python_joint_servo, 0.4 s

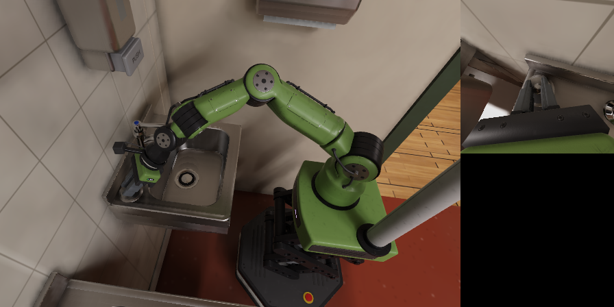R joints -159 -64 -120 77 31 8 130, 639 107 909, 57 30 -76, 47 -88 0, 19. Torso joints 177. Camera 345 442 1538, 2 -63 -78, -99 -12 6
arm.servo_j([-2.774, -1.123, -2.096, 1.344, 0.542, 0.141, 2.276])
arm.gripper.move(0.019)
torso.move(0.177)

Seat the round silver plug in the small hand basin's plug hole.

arm.servo_j([-2.574, -0.993, -2.036, 1.675, 0.497, 0.057, 2.364])
arm.gripper.move(0.001)
